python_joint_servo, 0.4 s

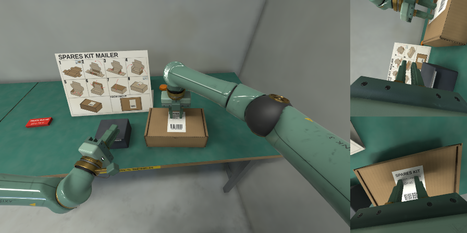R joints 83 -2 -80 49 102 -104 83, 589 -4 892, 5 0 -100, -1 -100 0, 30. L joints 74 61 -122 129 -33 -86 56, 464 211 949, 97 -26 0, 0 0 -100, 13. Torso joints 314. Base. Head 0 47. Camera 154 0 1350, 68 0 -73, 0 -100 0
right.servo_j([1.451, -0.027, -1.396, 0.860, 1.788, -1.822, 1.455])
right.gripper.move(0.030)
left.servo_j([1.297, 1.067, -2.135, 2.252, -0.576, -1.497, 0.975])
left.gripper.move(0.013)
torso.move(0.314)
base.move(0.000, 0.000, 0.000)
head.move(0.001, 0.819)

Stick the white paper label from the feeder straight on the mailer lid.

right.servo_j([1.457, 0.001, -1.398, 0.934, 1.813, -1.852, 1.511])
left.servo_j([1.296, 1.066, -2.135, 2.253, -0.575, -1.499, 0.973])
head.move(0.001, 0.821)
